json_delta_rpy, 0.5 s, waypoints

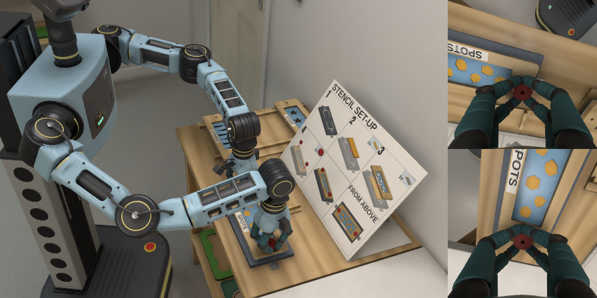R 590 -249 51, 0 -1 -100, 76 65 -1, 0, tips 19 -7 130, 19 6 130, -19 12 131, -19 -12 130. L 507 -68 50, 0 0 -100, -63 78 0, 0, tips 19 7 129, 19 -8 130, -19 -9 130, -19 8 130. Base. Camera 552 -961 952, -8 76 -65, 99 11 0

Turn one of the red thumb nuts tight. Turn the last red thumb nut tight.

{"right": {"position": {"x": 0.5, "y": 0.4, "z": 1.3}, "rotation": {"roll": 0.6, "pitch": -0.3, "yaw": 18.0}, "grip": 0.11, "thumb": {"thumb_x": -0.4, "thumb_y": -9.6, "thumb_z": 0.4}, "index": {"index_x": 0.0, "index_y": 10.7, "index_z": 0.4}, "middle": {"middle_x": 0.0, "middle_y": 7.4, "middle_z": 0.3}, "ring": {"ring_x": 0.0, "ring_y": -8.3, "ring_z": 0.5}}, "left": {"position": {"x": -0.9, "y": 0.6, "z": 2.6}, "rotation": {"roll": 0.1, "pitch": 0.1, "yaw": 18.2}, "grip": 0.17, "thumb": {"thumb_x": -0.3, "thumb_y": 10.7, "thumb_z": 2.2}, "index": {"index_x": 0.0, "index_y": -10.0, "index_z": 0.8}, "middle": {"middle_x": 0.0, "middle_y": -9.5, "middle_z": 1.3}, "ring": {"ring_x": 0.0, "ring_y": 9.6, "ring_z": 1.0}}, "base": {"forward": 0.1, "left": -0.1, "turn_left": 0.0}}
